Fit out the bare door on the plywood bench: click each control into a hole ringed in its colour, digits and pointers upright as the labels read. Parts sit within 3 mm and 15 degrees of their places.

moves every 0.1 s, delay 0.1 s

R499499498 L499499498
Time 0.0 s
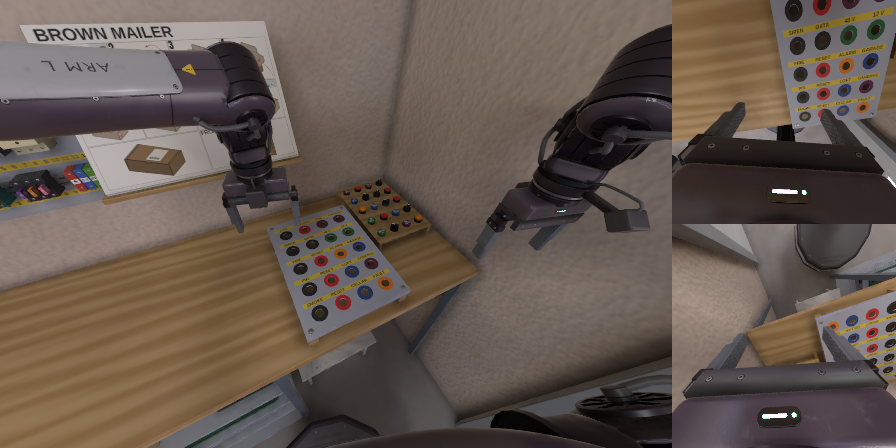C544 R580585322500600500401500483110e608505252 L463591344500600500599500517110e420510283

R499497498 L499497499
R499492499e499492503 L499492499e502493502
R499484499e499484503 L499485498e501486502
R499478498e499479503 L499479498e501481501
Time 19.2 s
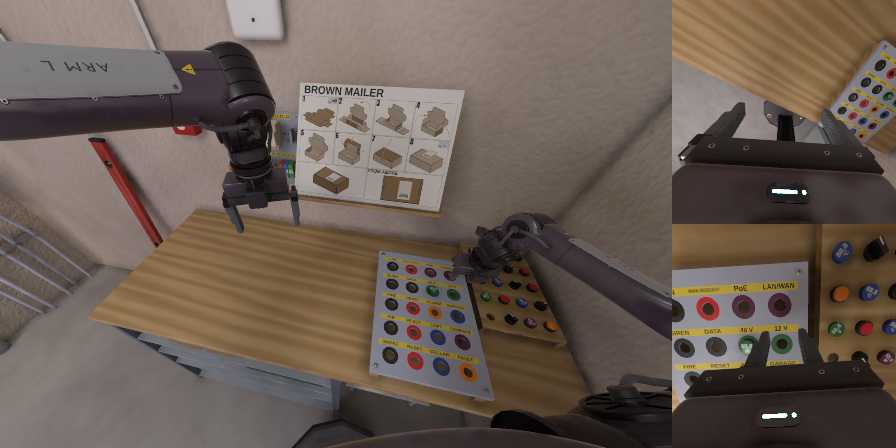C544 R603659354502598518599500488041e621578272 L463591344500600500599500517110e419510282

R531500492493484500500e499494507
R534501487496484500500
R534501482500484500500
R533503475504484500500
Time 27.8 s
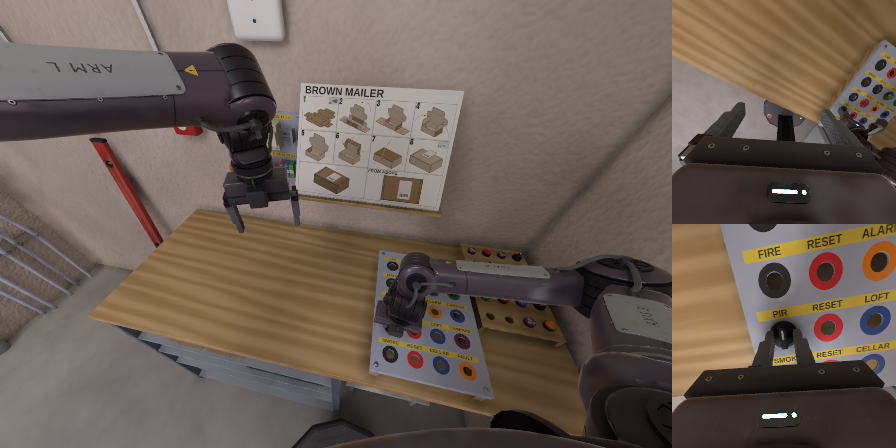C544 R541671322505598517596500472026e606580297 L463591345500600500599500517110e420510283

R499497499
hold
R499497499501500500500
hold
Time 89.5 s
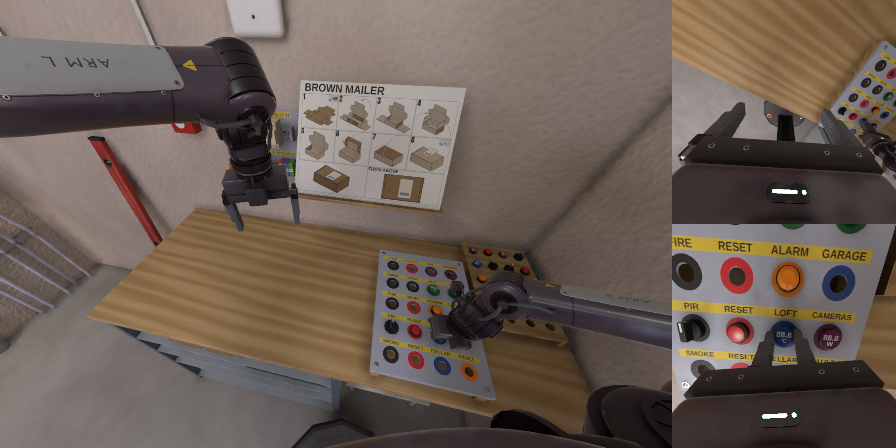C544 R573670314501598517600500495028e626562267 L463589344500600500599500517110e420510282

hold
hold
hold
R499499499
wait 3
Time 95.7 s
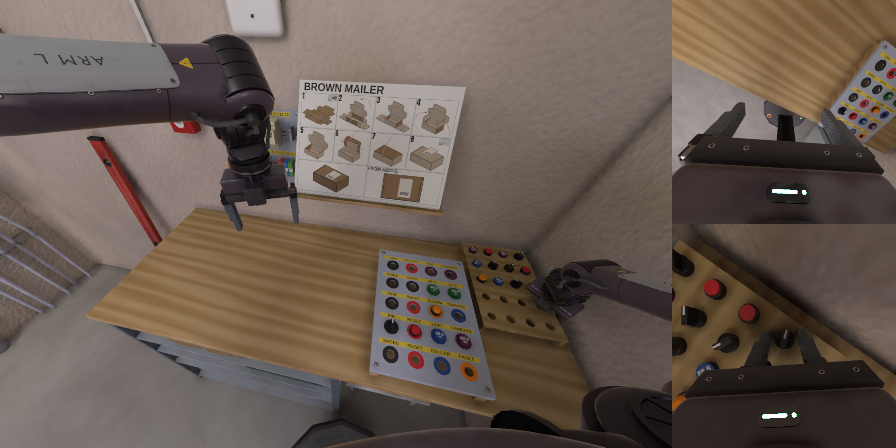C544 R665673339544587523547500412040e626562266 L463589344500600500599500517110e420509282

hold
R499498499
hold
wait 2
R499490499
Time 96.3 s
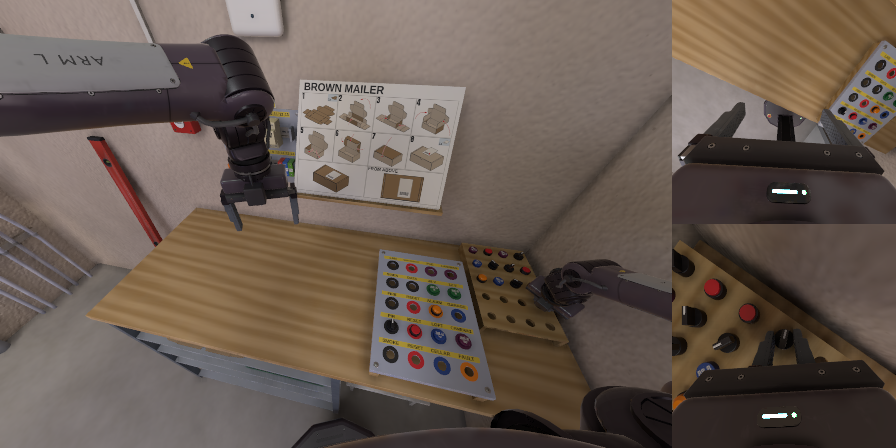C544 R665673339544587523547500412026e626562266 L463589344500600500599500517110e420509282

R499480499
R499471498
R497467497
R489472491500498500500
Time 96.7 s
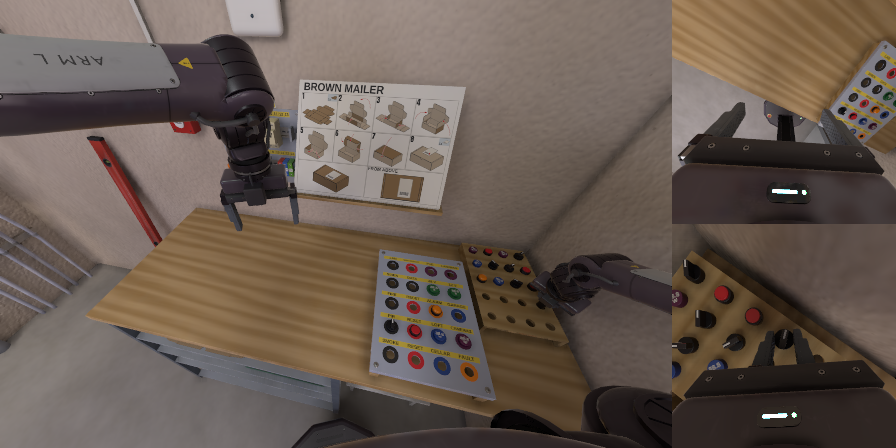C544 R664665339544587524547500412026e627558262 L463589344500600500599500517110e420509282

R478480485500495500500
R465485481500491500500e503489474
R456489480500488500500
R450492484500486500500
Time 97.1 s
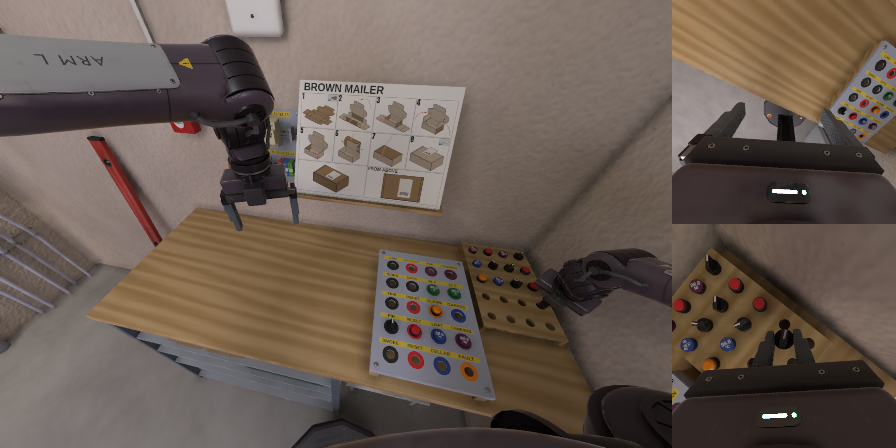C544 R655656334542587527554500416026e628553252 L463589344500600500599500517110e420510282

R449494487500485500500
R448494494500484500500
R447496498500483500500
R447497501500482501500
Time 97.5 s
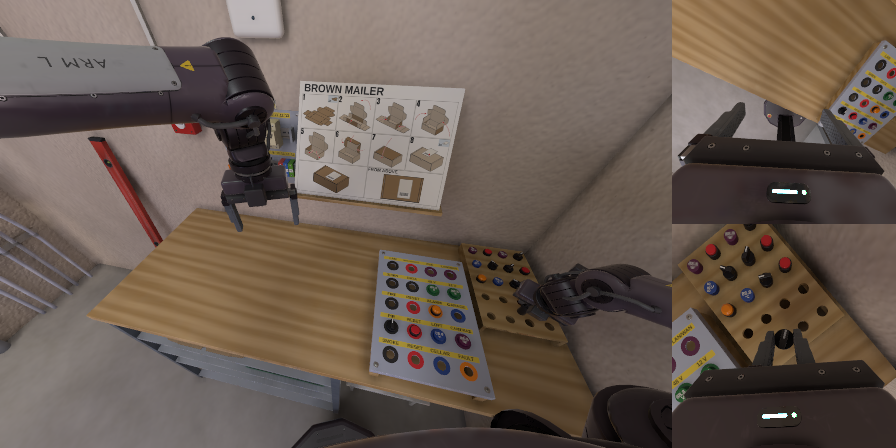C544 R630653329534586537574500433026e628548245 L463589344500600500599500517110e420510283

R448497503500482501500
R448497504500483500500e501508509
R447498506500483500500
R447498508500482500500
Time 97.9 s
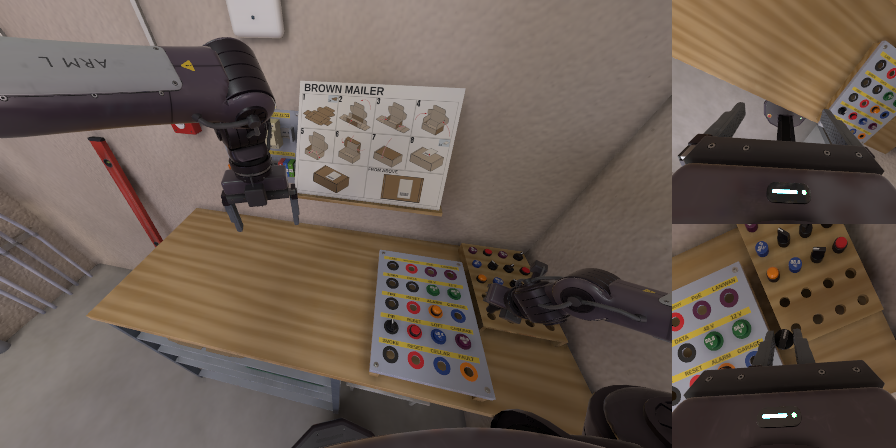C544 R610652331524587544588500452026e628549246 L463589344500600500599500517110e420510282

R447499508500483500500
R447500509500484500500
R447501509500484500500
R446501508500484501500
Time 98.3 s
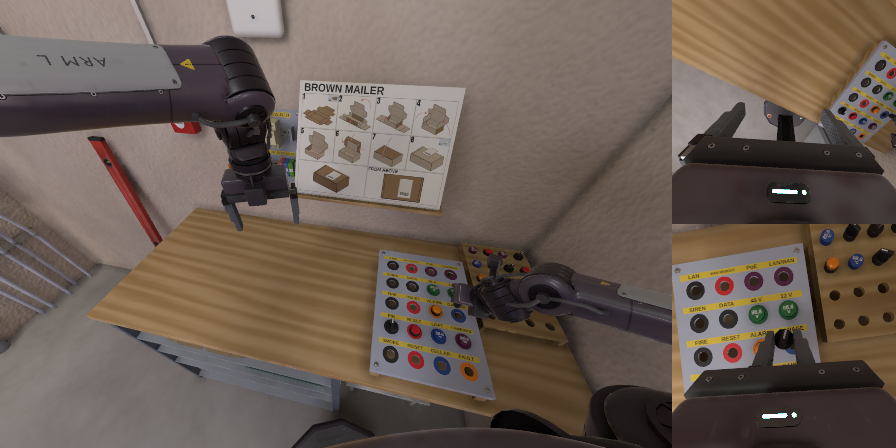C544 R584652336511587549598500479026e628556259 L463589344500600500599500517110e420510282

R446502507500485501500
R447503507501487500500
R449504506500488500500
R454505504500490500500e484516536
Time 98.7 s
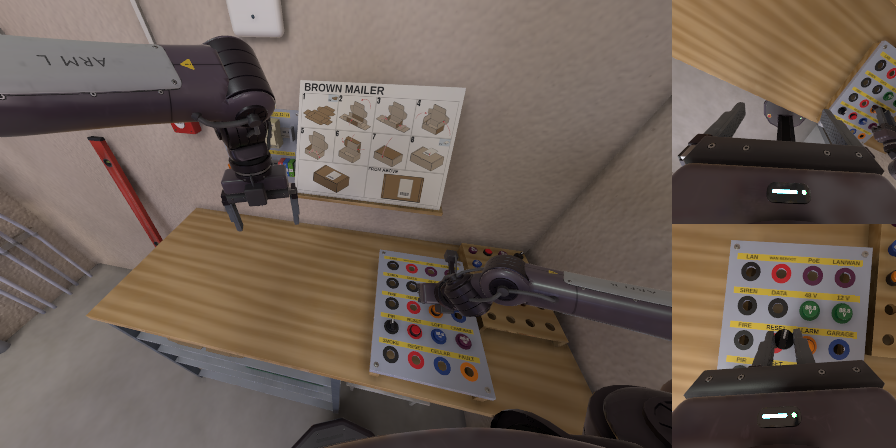C544 R560654339499586550600500501026e624565274 L463589344500600500599500517110e420510282

R461506502500492500500e484514531
R472506500500495500500
R481507498500497500500
R490505498
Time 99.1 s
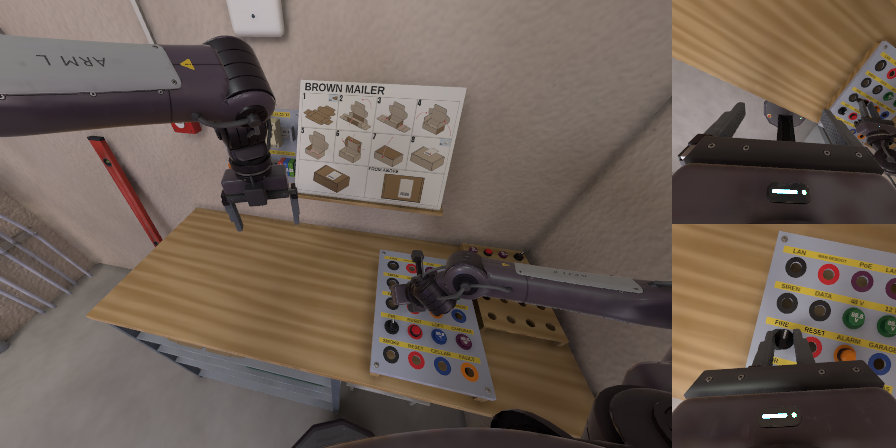C544 R546657340494587549599500512026e619570283 L463589344500600500599500517110e421509282

R496503499
R499501499
hold
hold
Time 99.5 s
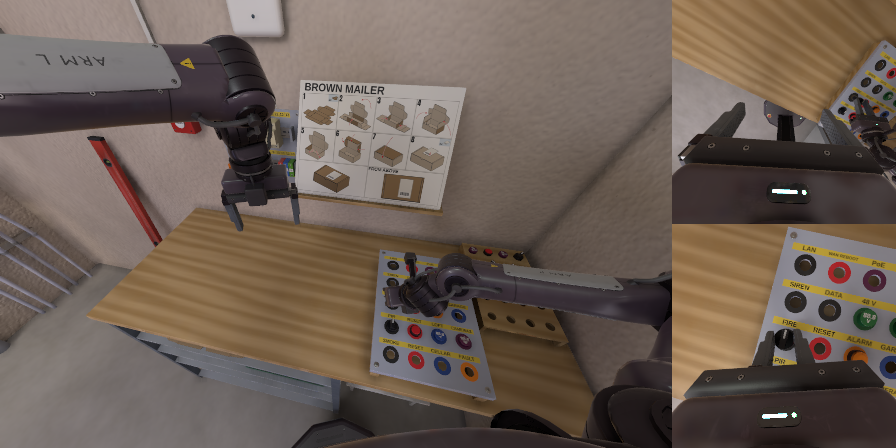C544 R544659341494587550599500512026e618571284 L463589344500600500599500517110e420509282

hold
hold
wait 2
R499503499
R499507499
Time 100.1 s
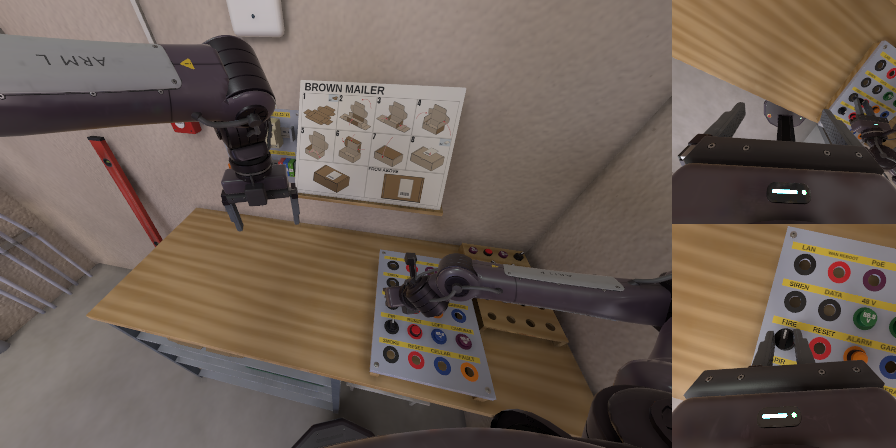C544 R544659341494587549599500512026e618571284 L463589344500600500599500517110e420510282

R499509498
R500510498
R500512499
R499514499
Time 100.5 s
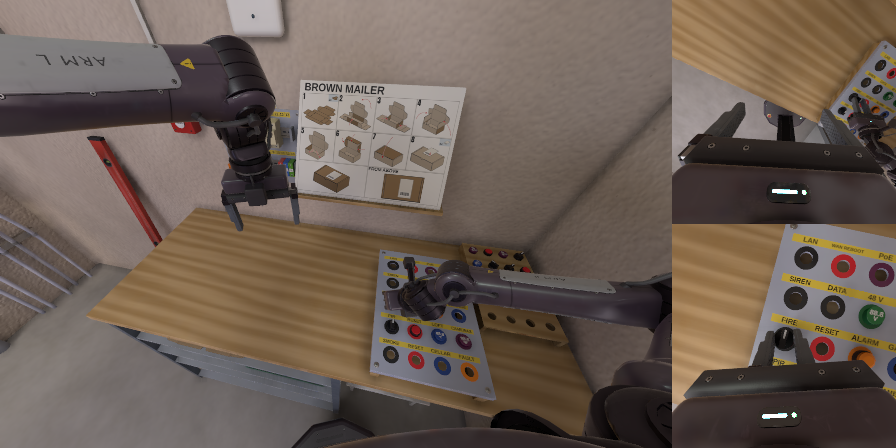C544 R544664340494587549599500512026e617573284 L463589344500600500599500517110e420509282

R499514499
R499514499
R499512498
R500513498
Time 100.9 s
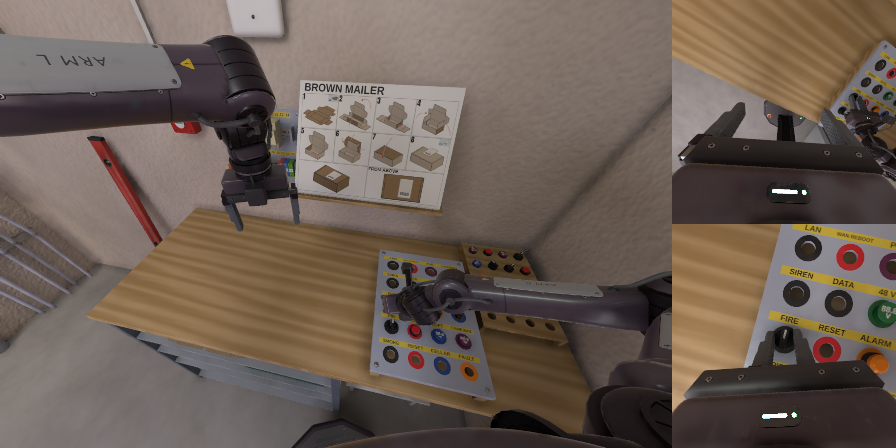C544 R544669341494586551599500512026e617575286 L463589344500600500599500517110e420510283

hold
hold
hold
hold
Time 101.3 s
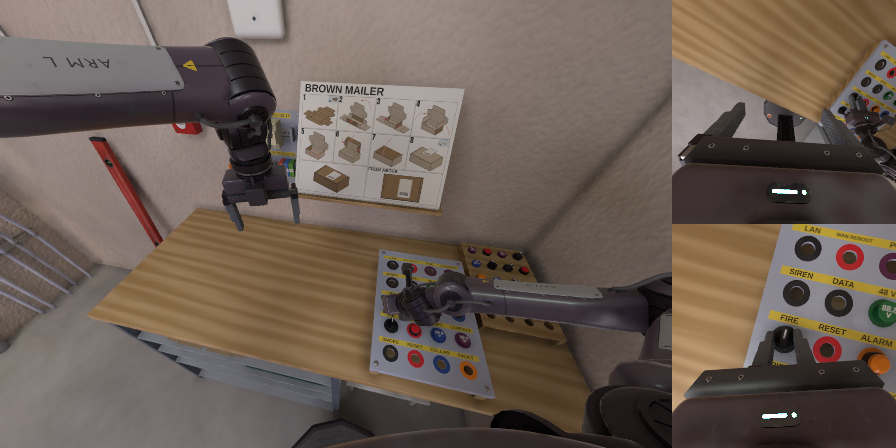C544 R544669342494586551599500512027e617575286 L463589345500600500599500517110e421510284

R500507499
R500502499
R499499499
R499498499
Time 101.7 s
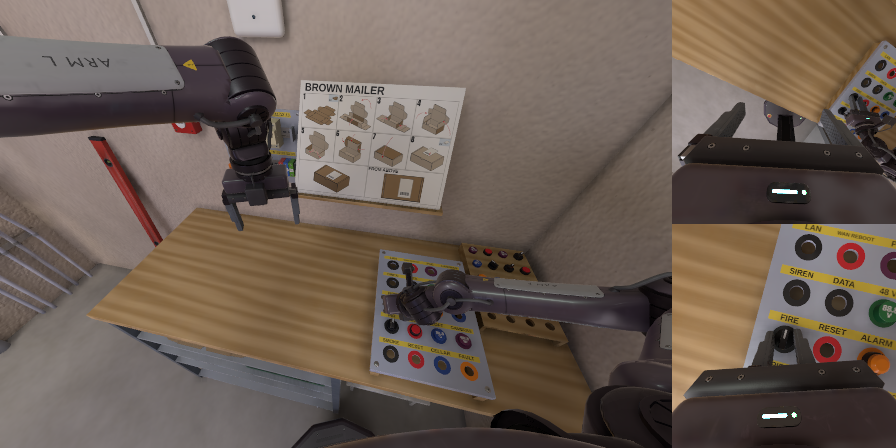C544 R544669341494587550599500512027e617574285 L463589345500600500599500517110e421510282

R499497499
hold
hold
hold
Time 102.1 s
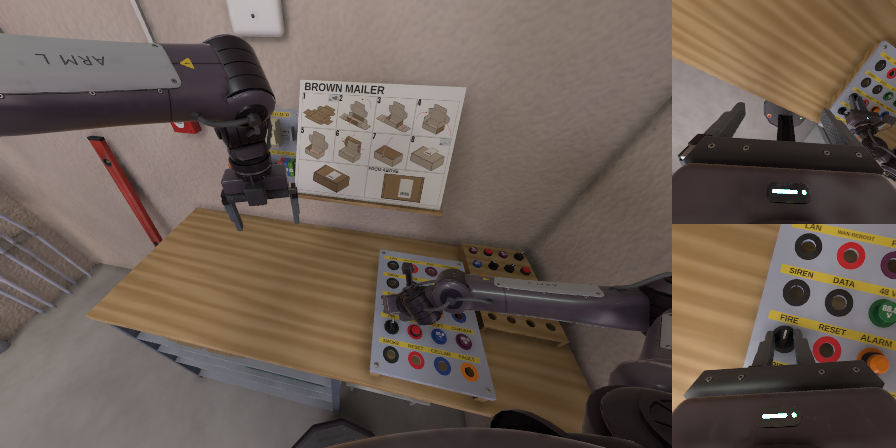C544 R544669340494587549599500512026e617574285 L463589344500600500599500517110e420509282

R499499499
hold
R499499499500500500500
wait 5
R499499499500500500514
hold
hold
hold
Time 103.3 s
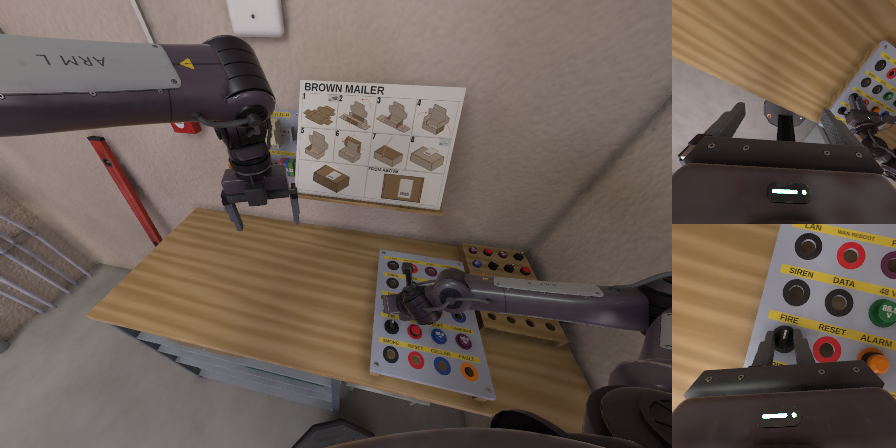C544 R544669341494587549599500512026e617574285 L463589344500600500599500517110e420509282

hold
hold
hold
R500496498
R500489498
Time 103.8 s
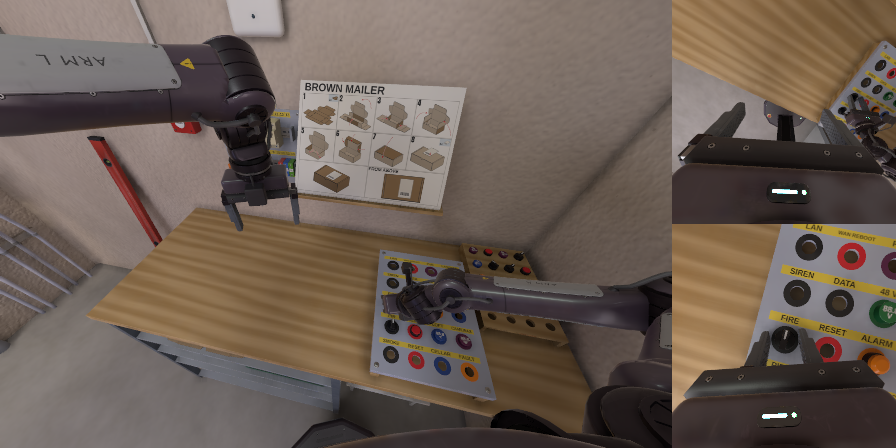C544 R544668340494587549599500512040e617574285 L463589344500600500599500517110e420509282

R499482499
R499477499
R506478501501499499500
R518483506
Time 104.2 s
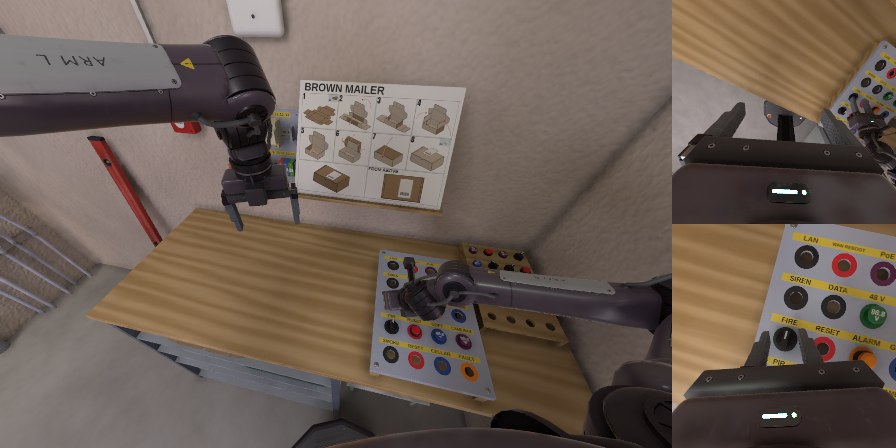C544 R544660341493587550599500513040e619571283 L463589344500600500599500517110e420509282

R530489512501498500500
R539492519502497501500
R543494522502497501500
R543496524502496500500
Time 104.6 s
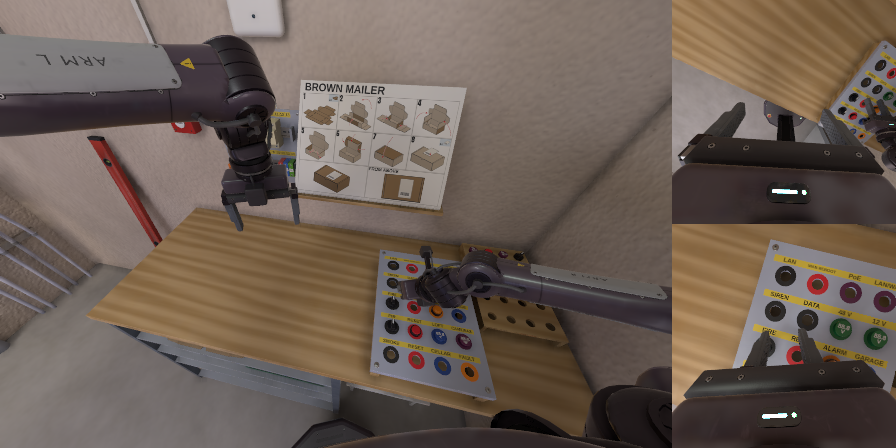C544 R559656347492586551599500516040e624564272 L463589344500600500599500517110e420510282

R541498526503496500500
R541499527503496501500
R542500526503496501500
R542501526503496500500
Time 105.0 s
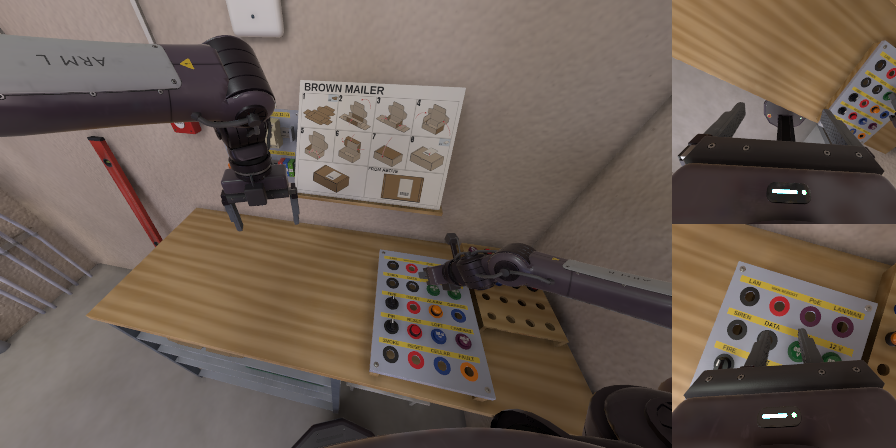C544 R578656360488584554598500522040e626561267 L463589344500600500599500517110e420510282

R542502524503496500500
R542502522503495501500
R544502520504495501500
R545503516504495501500
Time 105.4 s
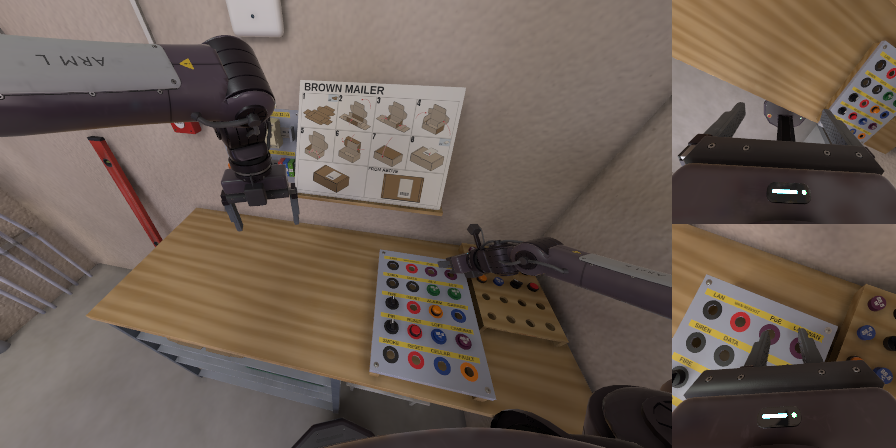C544 R597657370483581556596500529040e626562268 L463589344500600500599500517110e420510282

R546505507503495501500
R547506498503495501500
R541507488503496500500
R531507480503497500500
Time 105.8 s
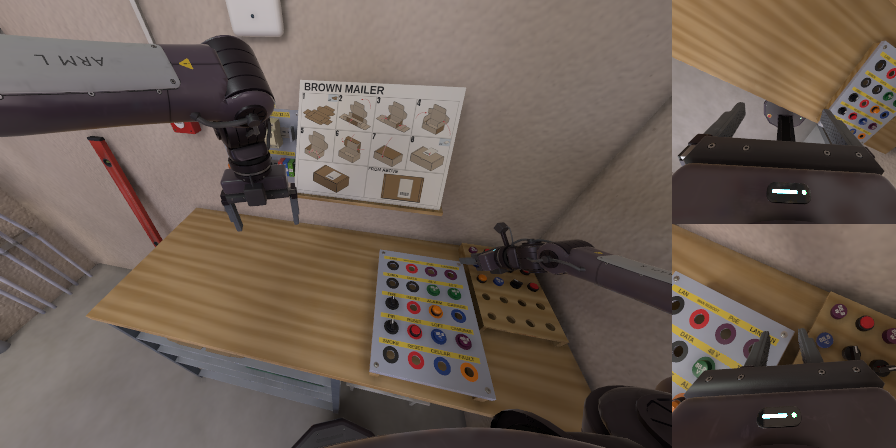C544 R618660372477578558593500537040e626562267 L463589344500600500599500517110e420510282

R521507479
R512507483501499500500
R505506489
R502504495
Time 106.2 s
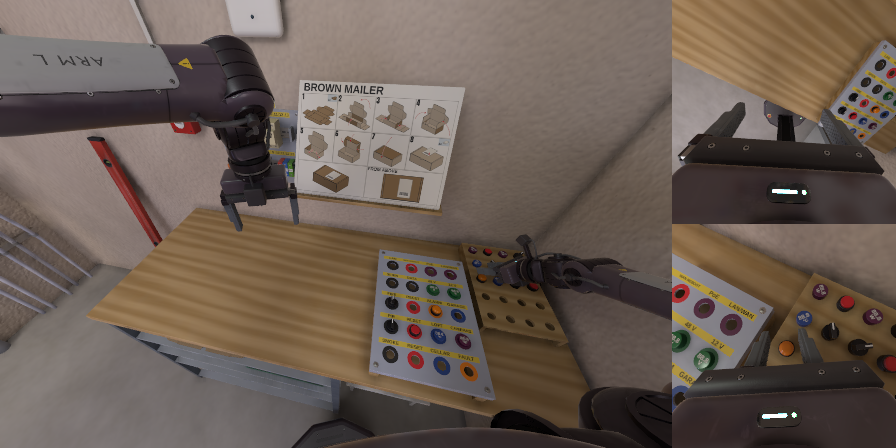C544 R626664365475577559592500539040e626561266 L463589344500600500599500517110e420510282

R500502498
hold
hold
hold
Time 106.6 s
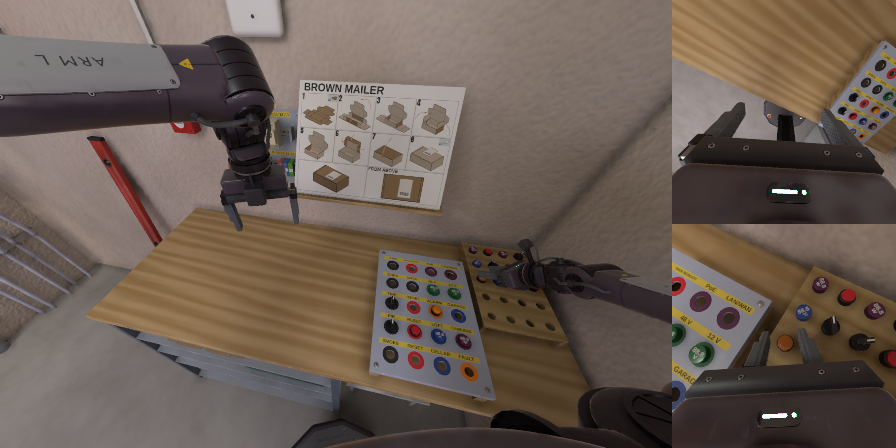C544 R627665364475577559592500539040e626561265 L463589344500600500599500517110e420510282

hold
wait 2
R500498499
hold
hold
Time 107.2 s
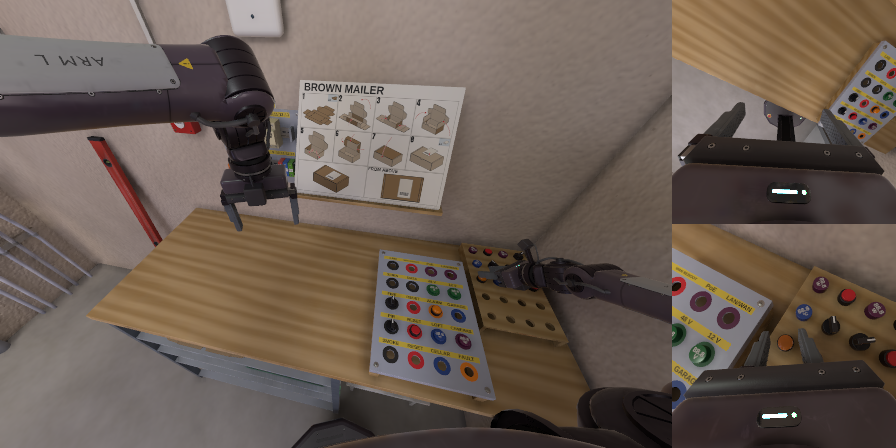C544 R627665364475577559592500539040e626561265 L463589344500600500599500517110e420510282

R499500498
R499506498
R499512498
R498515499
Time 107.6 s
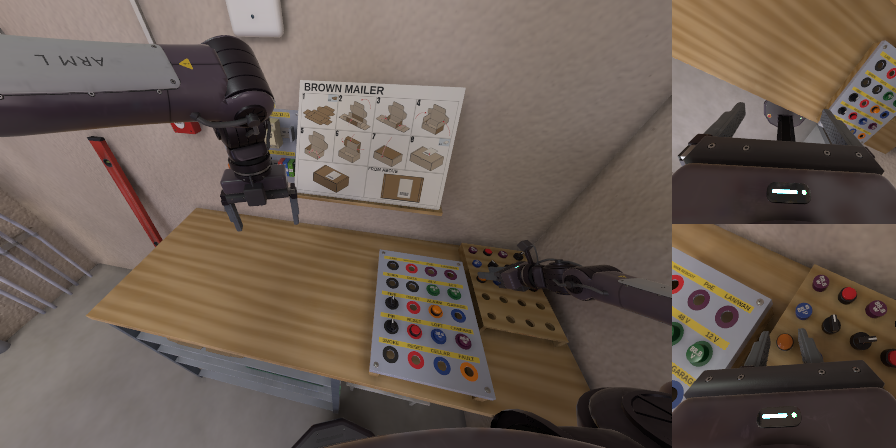C544 R627668364475577559592500539040e626563267 L463589344500600500599500517110e420510282

R499514499
R499510498
R499505498
hold
